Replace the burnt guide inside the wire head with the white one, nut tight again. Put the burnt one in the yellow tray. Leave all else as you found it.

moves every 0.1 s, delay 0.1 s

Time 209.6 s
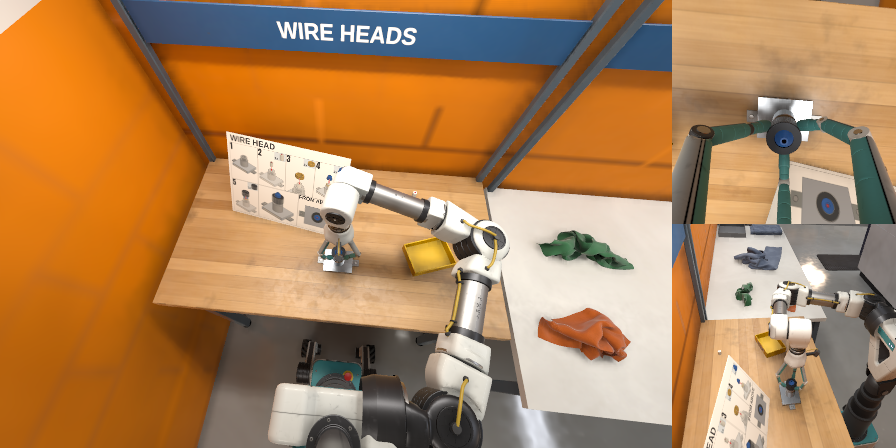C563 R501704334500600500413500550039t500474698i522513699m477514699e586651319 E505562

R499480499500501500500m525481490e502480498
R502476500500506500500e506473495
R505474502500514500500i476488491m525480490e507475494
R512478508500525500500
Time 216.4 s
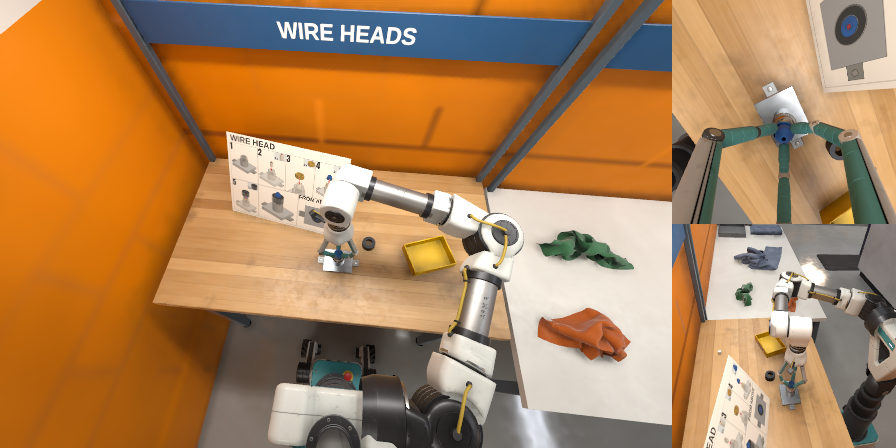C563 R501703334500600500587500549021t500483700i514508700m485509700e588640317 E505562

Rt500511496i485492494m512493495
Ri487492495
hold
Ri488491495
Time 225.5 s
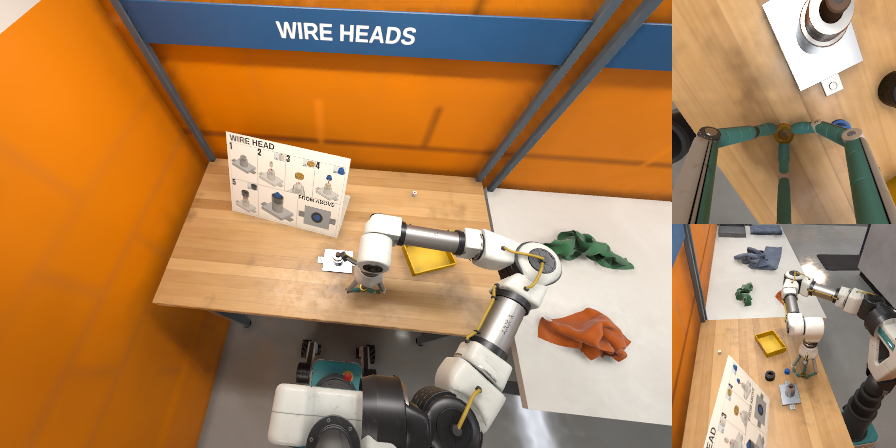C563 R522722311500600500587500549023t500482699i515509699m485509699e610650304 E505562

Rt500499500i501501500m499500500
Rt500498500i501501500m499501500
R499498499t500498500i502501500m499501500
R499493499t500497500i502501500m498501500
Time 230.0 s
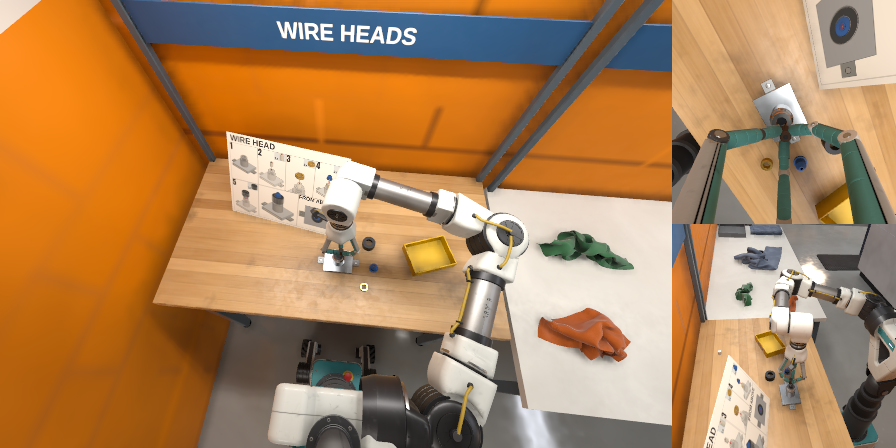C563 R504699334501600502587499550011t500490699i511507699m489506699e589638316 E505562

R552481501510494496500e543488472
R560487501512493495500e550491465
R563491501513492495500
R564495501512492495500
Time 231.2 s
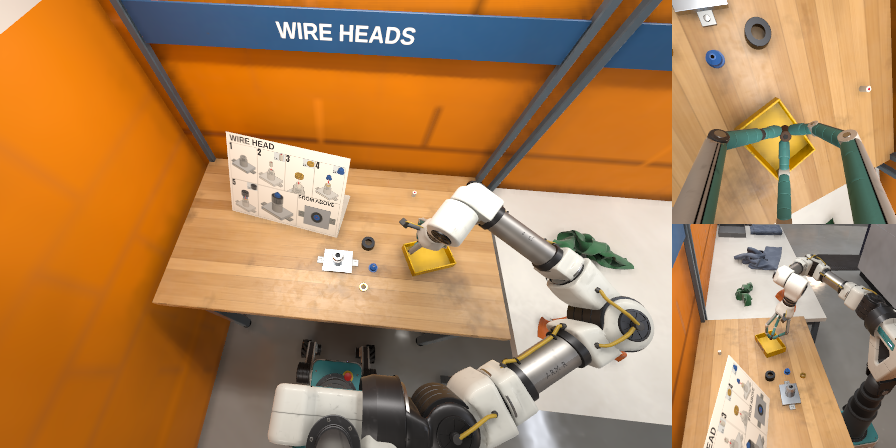C563 R568696341508595529576476560011t500490699i511507699m489507699e634641274 E505562

R532519502
R519517501
R510514500
R503508499
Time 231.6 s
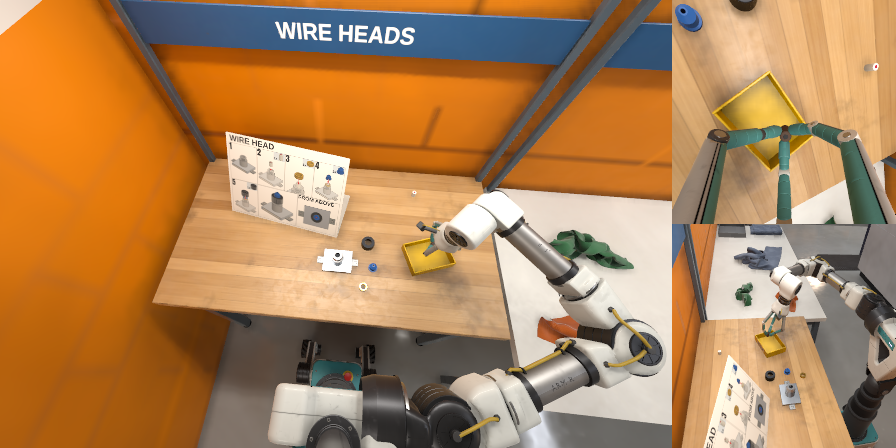C563 R579703342508596529577476560011t500490699i511507699m489507699e638646264 E505562

hold
hold
hold
R498503498
R498509496
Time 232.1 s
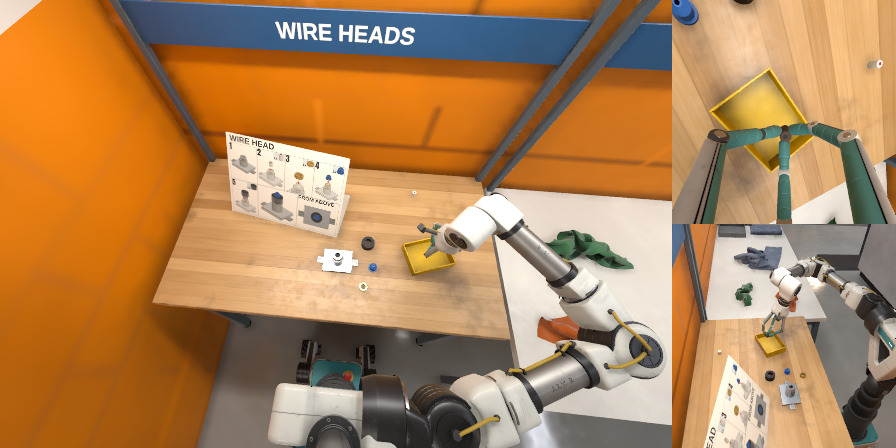C563 R579704342508595529576476560011t500490699i511507699m489507699e639647263 E505562

R498517494t500509497i487493495
R498523494501500500500
R499525495
R499525497
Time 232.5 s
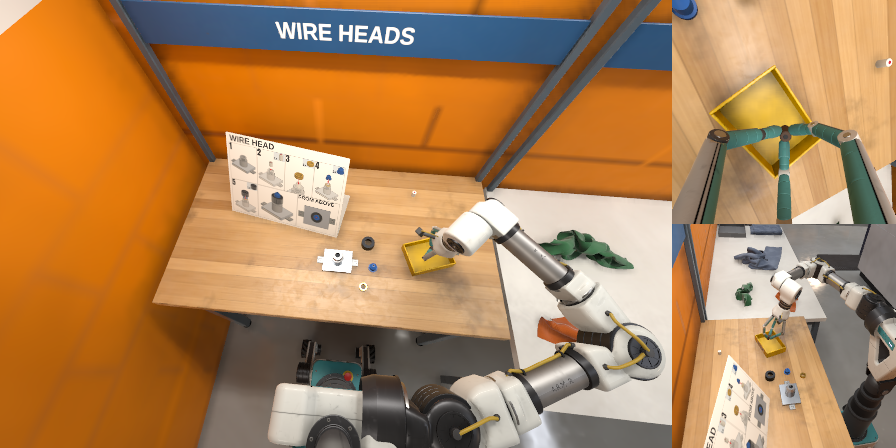C563 R579710340508595529576475560011t500490699i511507699m489506699e640649262 E505562

R499519498
R498513499
R498506499
hold
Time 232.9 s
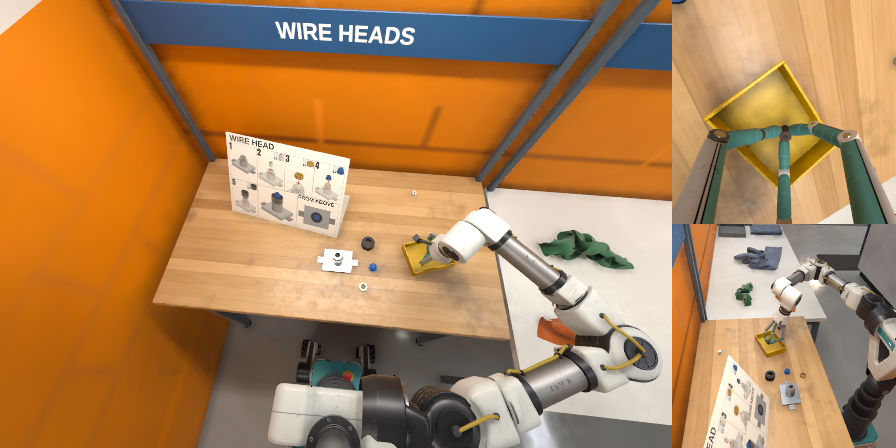C563 R579717340508595529577475559011t500490699i511507699m489506699e640651260 E505562

hold
R499499499
hold
Rt500506498i491494496m509495496
Rt500502499i497498499m503498499
R499498499t500499500i501500500m499500500
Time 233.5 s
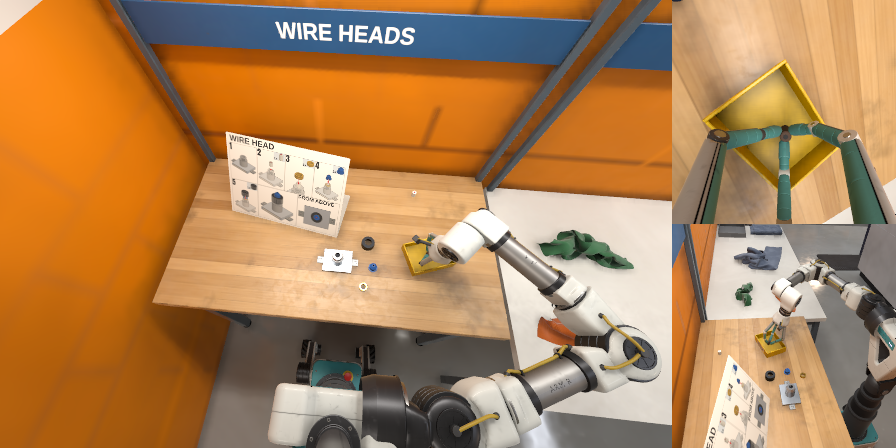C563 R579718340508595529576475559011t500490699i511507699m489507699e640651260 E505562

Rt500499500i501501500m499501500
Rt500498500i501501500m498501500
R499498500t500498500i502501500m498501500
R499497500t500493500i504502500m496502500
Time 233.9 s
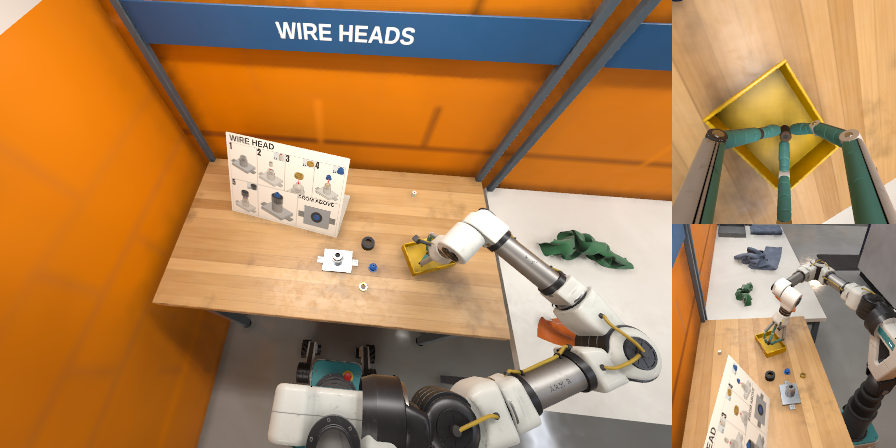C563 R579718340508595529576475559016t500488699i513508699m487508699e640651260 E505562

R498493499t500488500i509505500m491505500
R498487498t500487500i510505500m490506500
R498478497i506503500m493504500
R498472497e502490495
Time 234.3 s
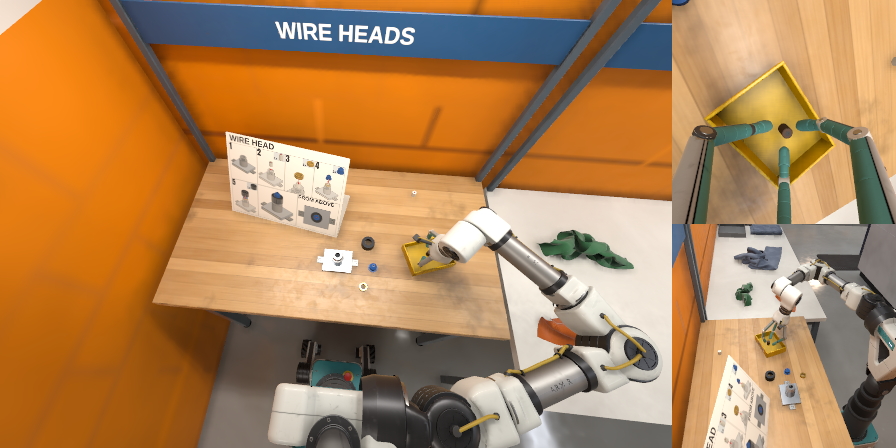C563 R579715340508595530576475559040t500474699i523513700m477513699e640651260 E505562

R498469501
R497470507499501500500
R497474519500502501500
R497479532501503501500
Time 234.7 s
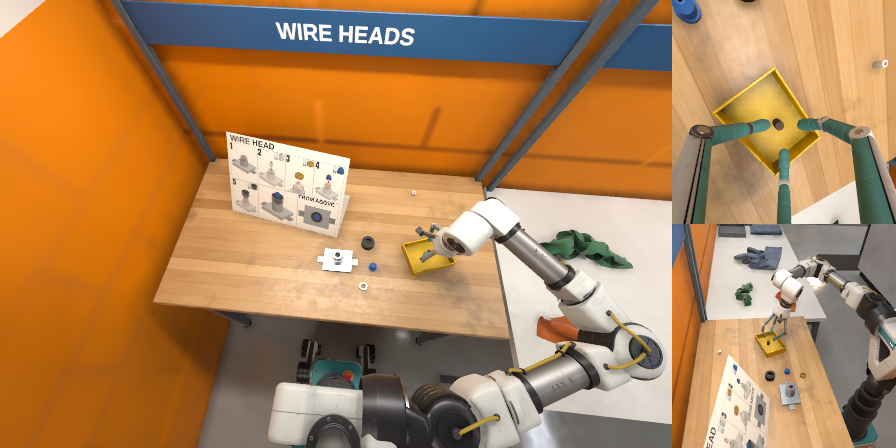C563 R579706342508595529577475559043t500472699i524514700m476514699e639648262 E505562

R496484544506503500500
R495488552510503499500
R495492558510504500500
R496495561508504501500e485499530
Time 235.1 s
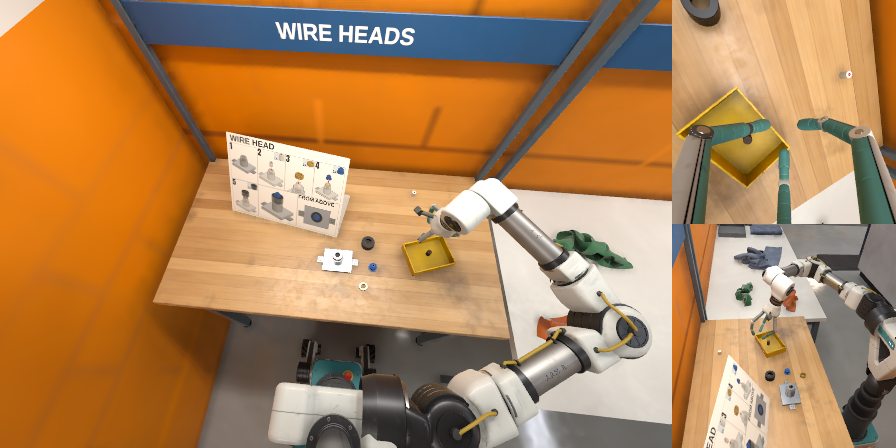C563 R578701357509593535579472555043t500472699i524514700m476514699e636646271 E505562

R496499563504505503500e482498533
R496502564500504503500
R497505564493505504500
R497509564486504505500
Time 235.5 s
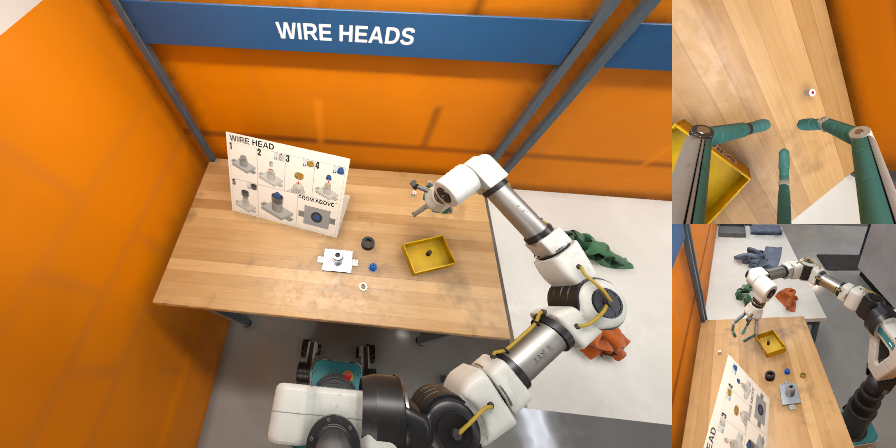C563 R576700380507593537583474549043t500472699i524514700m476514699e629645283 E505562

R497513558481504505500
R498516550480503505500
R498518538482503504500
R499519528485503503500
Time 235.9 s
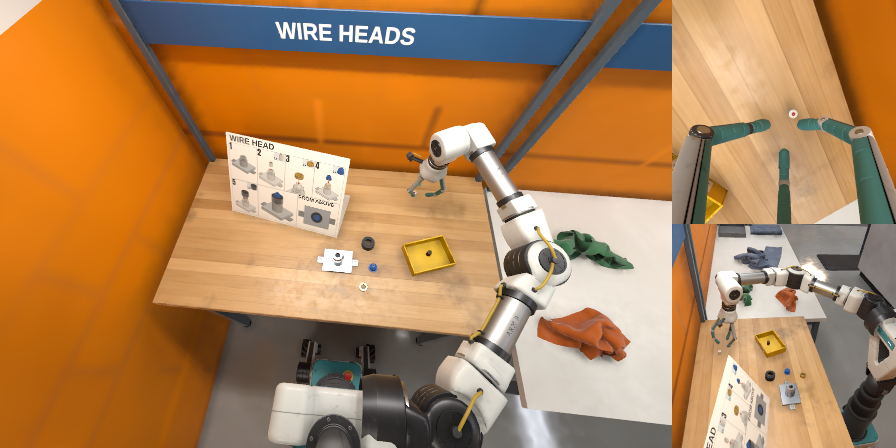C563 R575706398502599514586491550043t500472699i524514700m476514699e611645303 E505562

R499519517489502502500
R500515509493501501500
R500509502
hold
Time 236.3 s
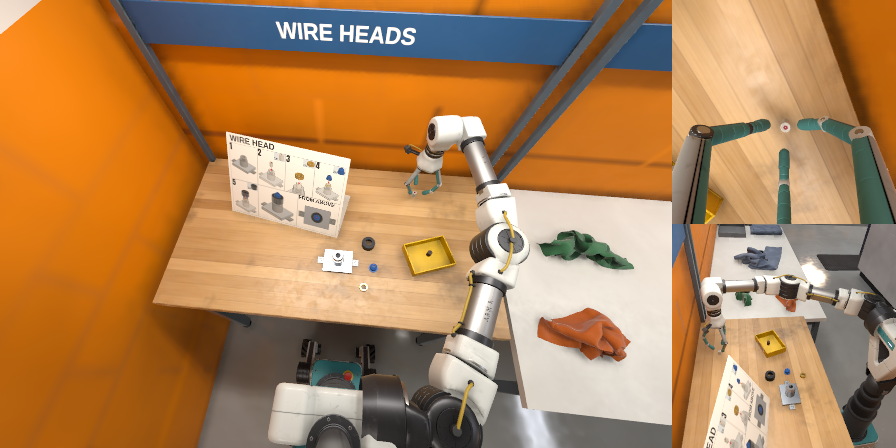C563 R575713403500600500587500549043t500472699i524514700m476514699e594647314 E505562

hold
hold
hold
R498504500t500504500i496498500m503498500
R498510501t500505500i496497500m504498500
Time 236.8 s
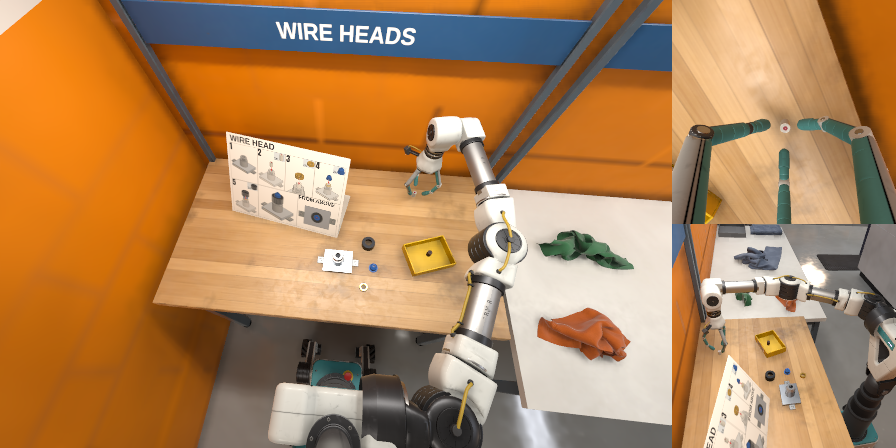C563 R575713403500600500587500549043t500472699i524514700m476514699e593648315 E505562

R497514501t500505500i496497500m504498500
R498513500t500505500i496497500m504498500
R498508499500500500500t500504500i496498500m504498500
R499505498t500504500i495498500m504497500
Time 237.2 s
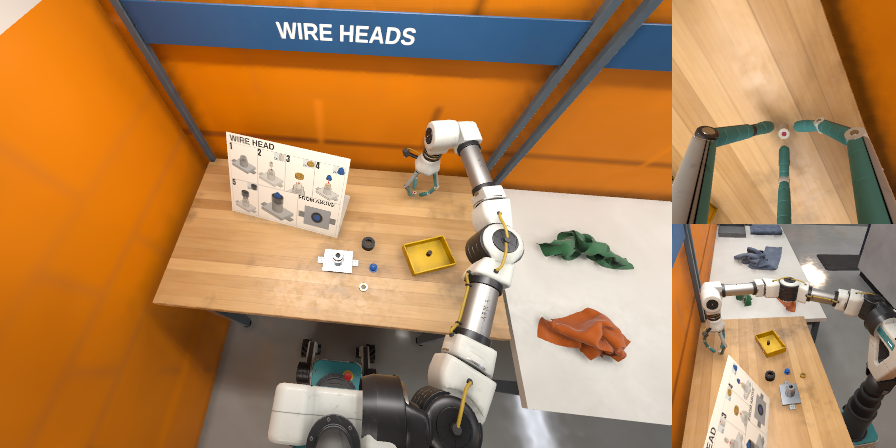C563 R575718404500600500587500549031t500479699i519510700m481512699e593650315 E505562

Rt500504500i496498500m504497500
Rt500504500i496498500m504498500
Rt500504500i496497500m504498500
Rt500504500i496497500m504498500
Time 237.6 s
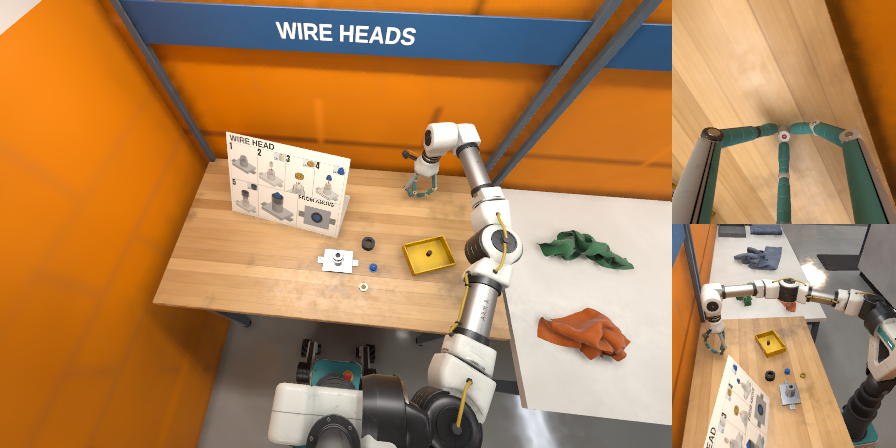C563 R575720404500600500587500549019t500484699i513508699m486508699e593651315 E505562

Rt500504500i496497500m504498500
Rt500501500i498499500m501499500
Rt500505498i492496497m507496497
Rt500510496i486492493m513492494
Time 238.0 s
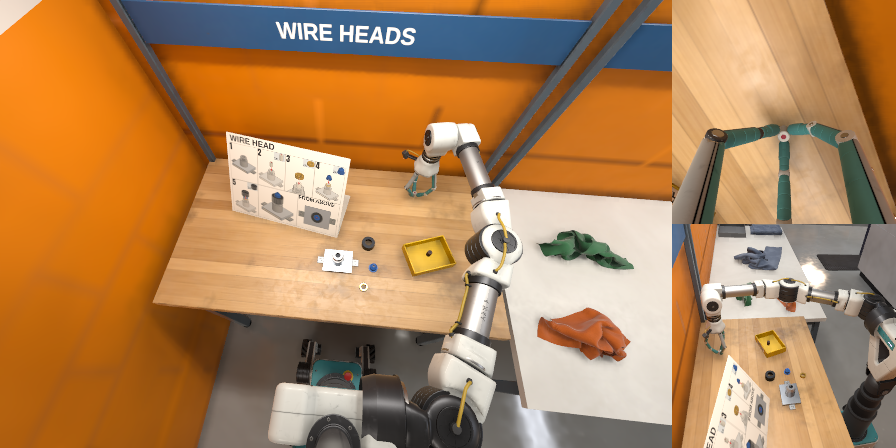C563 R575719404500600500587500549013t500487700i511506700m488507700e593651315 E505562

Rt500513495i482490492m517490493
R498497499
R498492499i484491493
R498484498m516490493
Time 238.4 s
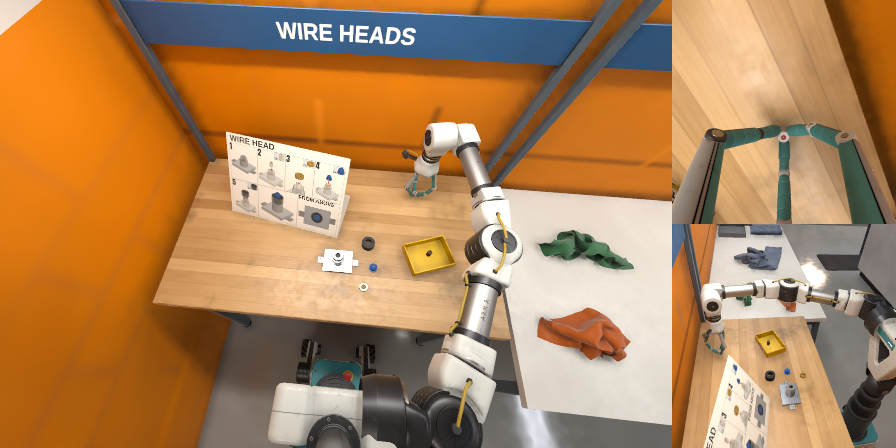C563 R575719404500600500587500549010t500488699i509505699m489507699e592651315 E505562

R494475493504500499500i484490493
R489469487509500498500
R481468479515500498500
R474471471519500498500
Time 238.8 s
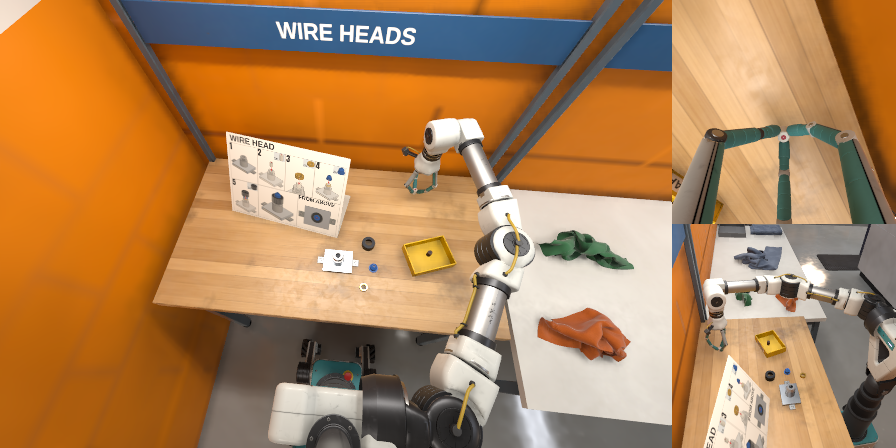C563 R573711402501600507587496549010t500488699i509505699m489507699e597648313 E505562

R467476465523500499500
R461479459526500499500
R456481454527500501500
R451483450526499502500e531497467
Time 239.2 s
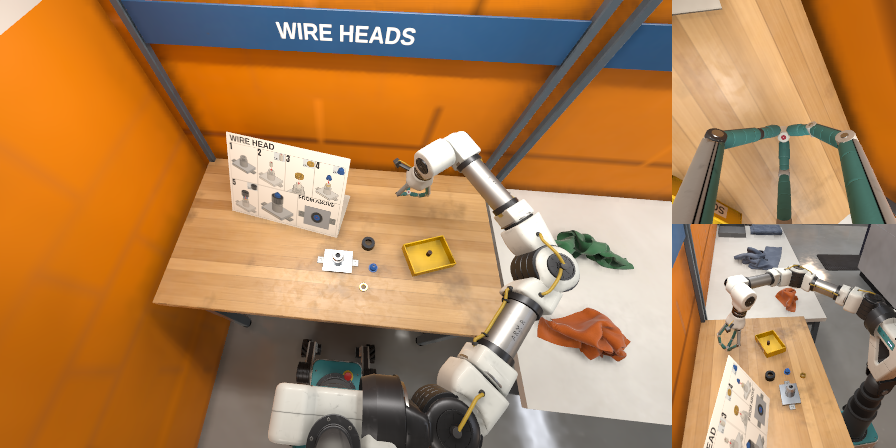C563 R562703392504594535587480545010t500488699i509505699m489507699e614645300 E505562

R448485449521498504500e521497476
R448487450511498505500e509495489
R448488452503498506500
R449489454498498506500
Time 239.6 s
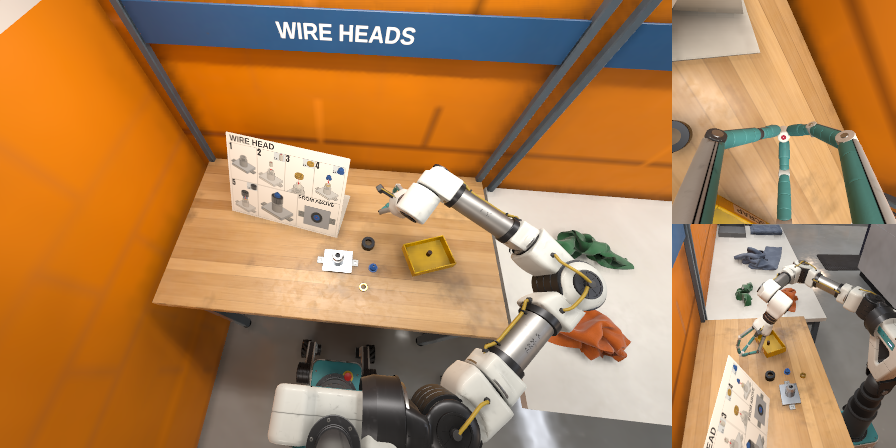C563 R545697377499583556588474541010t500488699i509505699m489507699e622643292 E505562

R451492455495498505500
R456494460492498504500
R462494466489499503500
R468495473486499502500
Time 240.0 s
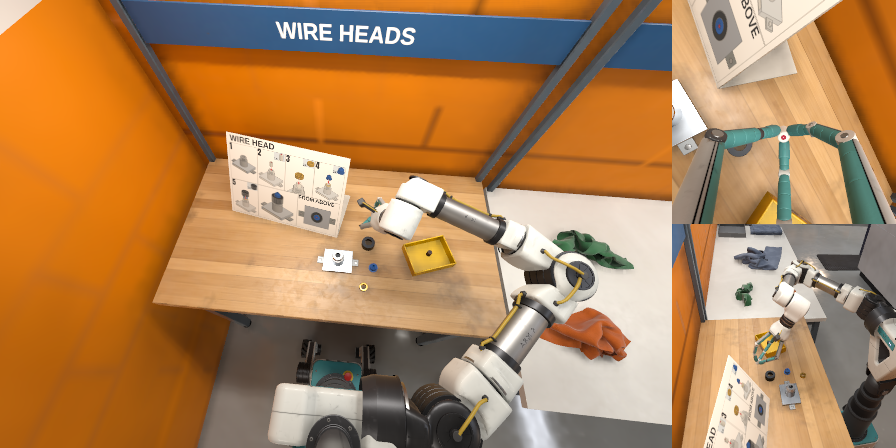C563 R528695361493586551588482544010t500488699i509505699m489507699e618641296 E505562

R472496478484499500500
R474497481483499499500
R474498481483500498500
R472499479482500498500e471495521
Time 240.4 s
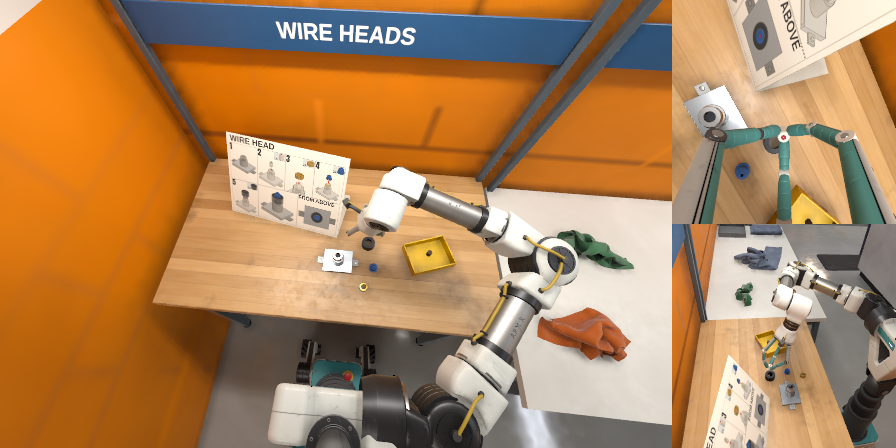C563 R519694352492594533588490547010t500488699i509505699m489507699e610639303 E505562

R468501475481500497500e468495522
R463503471481500496500
R462508470482500496500
R466512473486500496500
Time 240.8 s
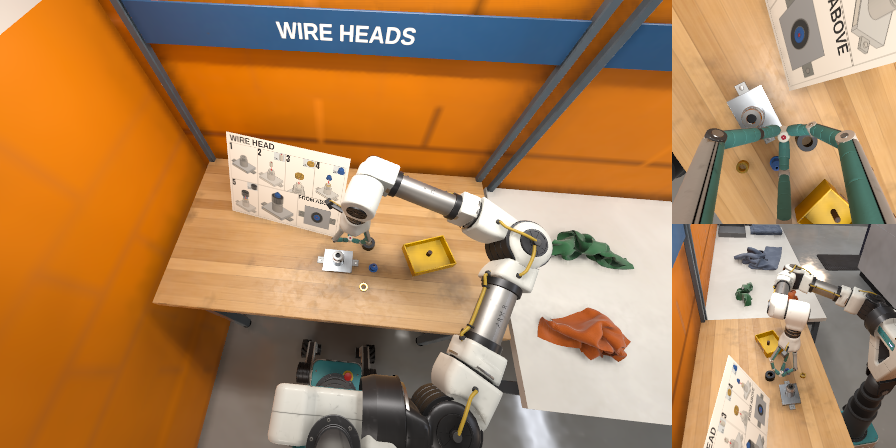C563 R508695342496599511588498548010t500488699i509505699m489507699e598637311 E505562

R475516479491500497500
R486516487495500498500
R494513493
R498507498
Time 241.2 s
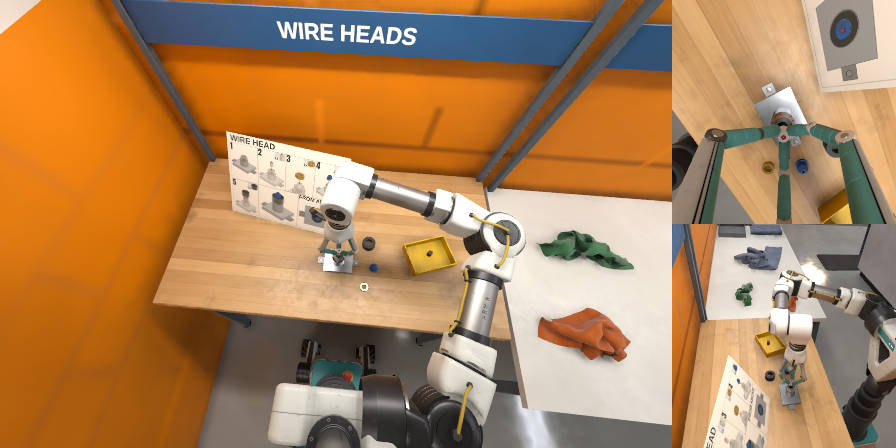C563 R501701334500600500588500548010t500488699i509505699m489507699e588639317 E505562

hold
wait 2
R499500499
R499502499
R499504499
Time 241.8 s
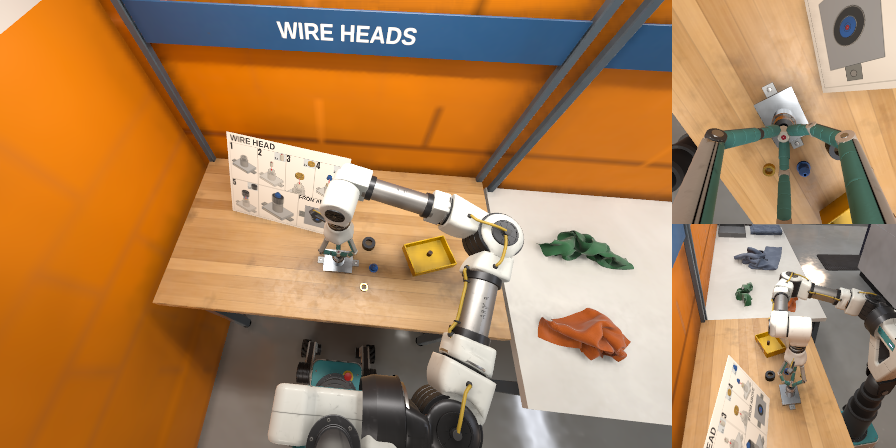C563 R501702334500600500588500548010t500488699i509505699m489507699e588640317 E505562

R499505500
R499505500
R499505499
R499505499
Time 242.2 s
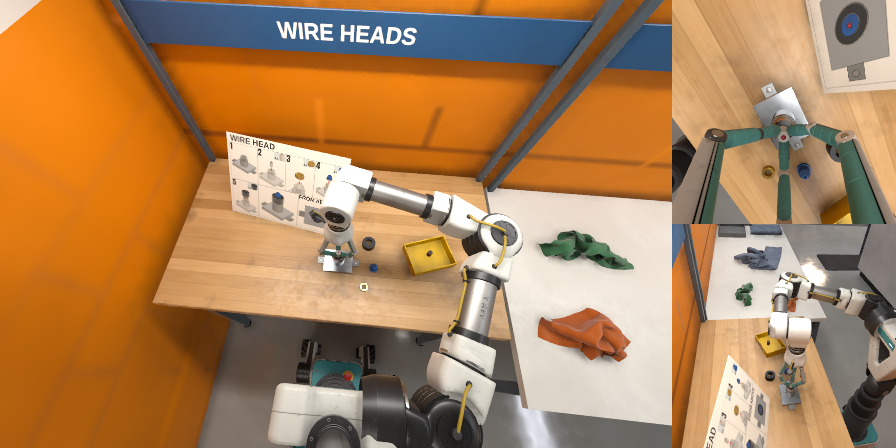C563 R501704335500600500587500548010t500488699i509505699m489507699e588641317 E505562

R499506499
R499505499
hold
hold
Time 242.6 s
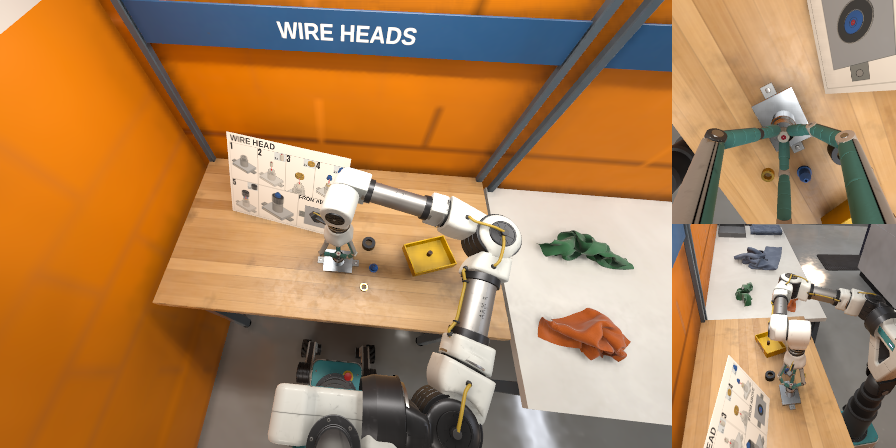C563 R501706335500600500587500548010t500488699i509505699m489507699e588642317 E505562

hold
R499499499t500507498i490494496m510493496
Rt500501500i498499500m502499500
R499498499t500499500i501500500m499500500
Rt500499500i501501500m499501500
Rt500498499i501501499m498501499
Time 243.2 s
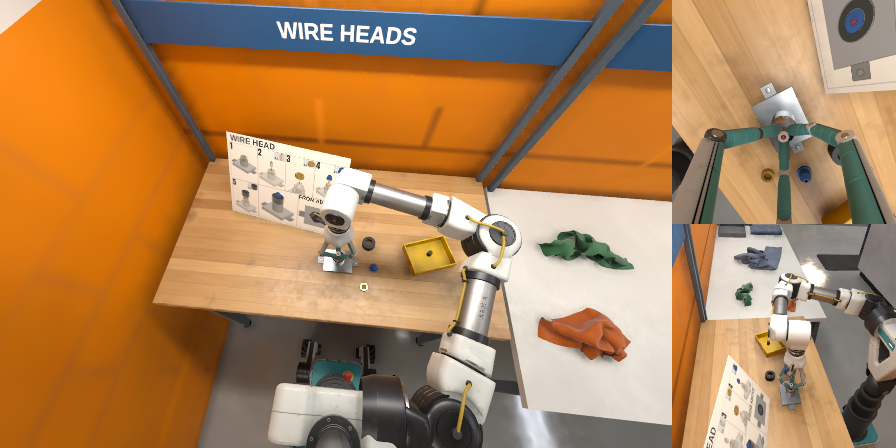C563 R501706335500600500587500548013t500487699i510506700m488507699e588642317 E505562

R499498499t500498500i502501500
R499494499t500493500i508504500m494503500
R499489499t500487501i512507501m489506501
R499481498t500484500i515509500m486508501
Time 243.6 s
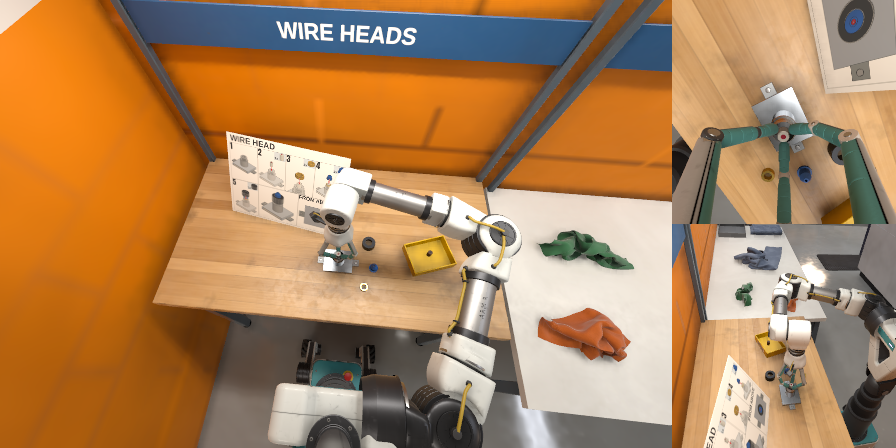C563 R501706334500600500587500548021t500483699i514508699m485509699e588642317 E505562

R501477496t500489500
R507477490t500494500
R515483482i502501500m498501500
R524492472
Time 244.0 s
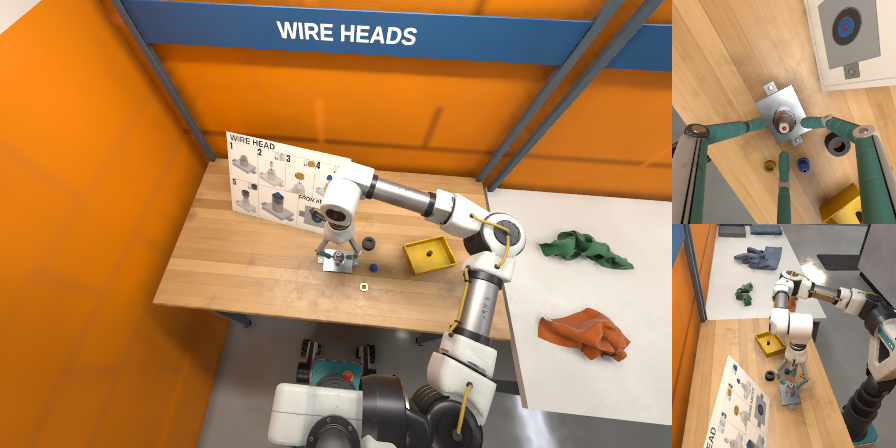C563 R502699333500600500587500548053t500467699i529516699m472516700e588639317 E505562

R530501465
R533511461
R533520461e539512477
R529528466e533515479
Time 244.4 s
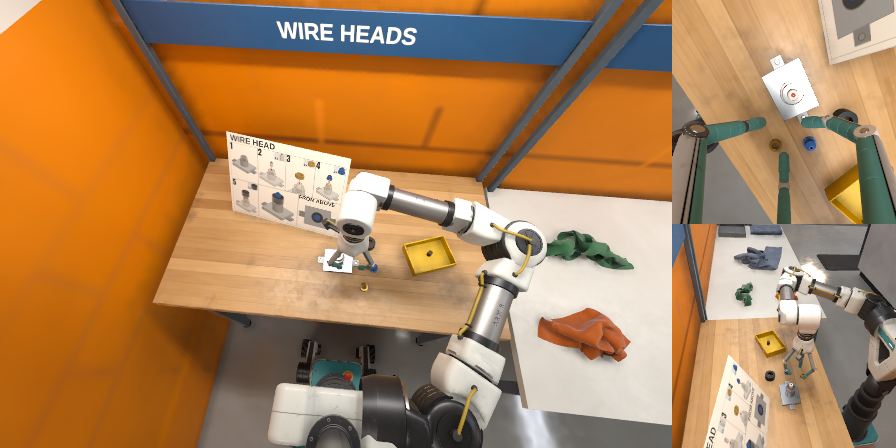C563 R512699323500600501587500548055t500466699i529517700m471517700e599639311 E505562

R523532472e527517482
R515532480
R509529487
R504523493
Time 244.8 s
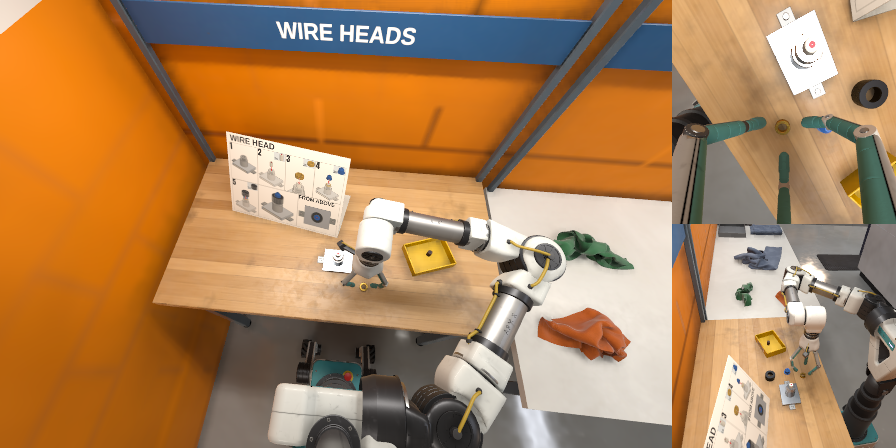C563 R521709313500600500587500548055t500466699i529517700m471517700e609644305 E505562

R501516497
R499509499
hold
hold
